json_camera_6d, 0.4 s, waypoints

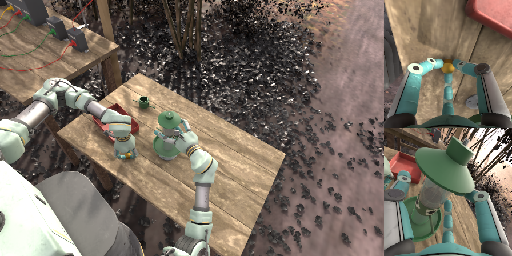R -71 -7 928, -48 -58 65, 88 -32 36, 68, tips 0 -84 146, 18 11 147, -18 11 147. L -301 125 1027, -11 60 79, -10 -80 59, 22, tips 0 19 146, 17 -9 146, -17 -9 146. Base. Camera 1661, 11 -60 -79
{"right": {"position": [-0.071, -0.007, 0.928], "rotation": [-0.001, -0.744, -0.668, 0.875, -0.324, 0.360], "gripper": 0.068, "thumb": [0.000, -0.084, 0.146], "index": [0.018, 0.011, 0.147], "middle": [-0.018, 0.011, 0.147]}, "left": {"position": [-0.301, 0.125, 1.027], "rotation": [-0.988, 0.015, -0.151, -0.102, -0.802, 0.589], "gripper": 0.022, "thumb": [0.000, 0.019, 0.146], "index": [0.017, -0.009, 0.146], "middle": [-0.017, -0.009, 0.146]}, "base": [0.000, 0.000, 0.000]}

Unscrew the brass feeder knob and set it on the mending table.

{"right": {"position": [-0.071, -0.007, 0.928], "rotation": [-0.001, -0.744, -0.668, 0.875, -0.324, 0.360], "gripper": 0.068, "thumb": [0.000, -0.084, 0.146], "index": [0.018, 0.011, 0.147], "middle": [-0.018, 0.011, 0.147]}, "left": {"position": [-0.301, 0.125, 1.028], "rotation": [-0.988, 0.015, -0.151, -0.102, -0.802, 0.589], "gripper": 0.034, "thumb": [0.000, 0.031, 0.148], "index": [0.020, -0.011, 0.145], "middle": [-0.020, -0.011, 0.145]}, "base": [0.000, 0.000, 0.000]}
